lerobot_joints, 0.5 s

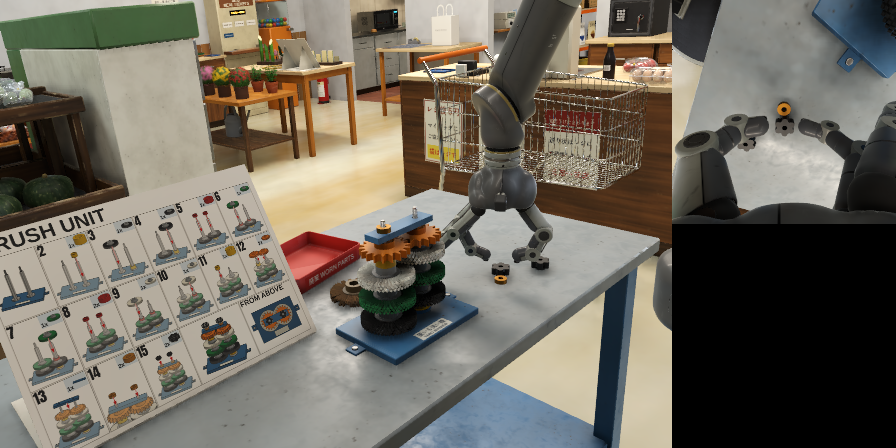R joints -27 27 -21 123 7 39 -58, 498 68 847, 0 0 -100, 75 66 0, 36, tips 0 -31 158, 30 125 157, 0 28 160, -30 123 159. Torso joints 719. Base. Camera -225 771 1306, 83 -43 -35, -49 -87 -9
{"j1.pos": -26.9, "j2.pos": 27.0, "j3.pos": -20.7, "j4.pos": 122.5, "j5.pos": 7.4, "j6.pos": 38.6, "j7.pos": -57.8, "grip.pos": 24, "thumb_x.pos": 0.0, "thumb_y.pos": -31.2, "thumb_z.pos": 158.1, "index_x.pos": 30.3, "index_y.pos": 124.9, "index_z.pos": 156.8, "middle_x.pos": 0.0, "middle_y.pos": 28.3, "middle_z.pos": 160.4, "ring_x.pos": -30.3, "ring_y.pos": 122.7, "ring_z.pos": 158.9, "t1.pos": 718.8, "forward.pos": 0.0, "left.pos": 0.0, "turn_left.pos": 0.0}

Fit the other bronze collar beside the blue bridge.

{"j1.pos": -25.5, "j2.pos": 29.8, "j3.pos": -18.9, "j4.pos": 122.8, "j5.pos": 10.1, "j6.pos": 34.9, "j7.pos": -58.1, "grip.pos": 24, "thumb_x.pos": 0.0, "thumb_y.pos": -32.0, "thumb_z.pos": 158.6, "index_x.pos": 30.3, "index_y.pos": 124.3, "index_z.pos": 157.3, "middle_x.pos": 0.0, "middle_y.pos": 28.4, "middle_z.pos": 160.3, "ring_x.pos": -30.3, "ring_y.pos": 125.3, "ring_z.pos": 156.4, "t1.pos": 718.8, "forward.pos": 0.3, "left.pos": 0.0, "turn_left.pos": 0.0}
